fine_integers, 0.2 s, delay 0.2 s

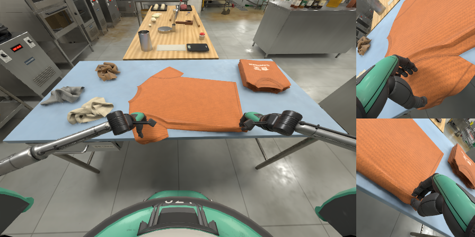R 431 -323 838, 0 0 -100, 100 2 0, 0, tips 16 47 121, 20 60 126, 4 57 125, -12 53 122, -27 55 109. L 435 176 831, -1 0 -100, -100 -1 1, 65, tips 15 -7 124, 21 -87 126, 4 -87 125, -12 -87 122, -27 -90 109. Base. Head 0 48. Camera 112 0 1337, 61 0 -79, 0 -100 0
43076,-32307,83821,-21947,-22433,-24,0,1601,4698,12119,1996,6028,12566,390,5724,12453,-1221,5284,12162,-2718,5505,10906,43483,17641,83093,22251,-22046,-70,6504,1476,-713,12446,2072,-8702,12555,429,-8731,12506,-1239,-8739,12181,-2727,-8963,10875,0,0,0,-4,8378

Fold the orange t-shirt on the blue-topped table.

43079,-32295,83832,-21946,-22430,-24,0,1941,6867,10968,1980,4052,11753,450,4949,12072,-1222,5277,12164,-2706,5504,10907,43890,17649,81426,22254,-22049,-38,6501,1482,-714,12450,2068,-8707,12552,434,-8723,12505,-1231,-8696,12180,-2719,-8969,10872,16,-3,-1,-11,8374
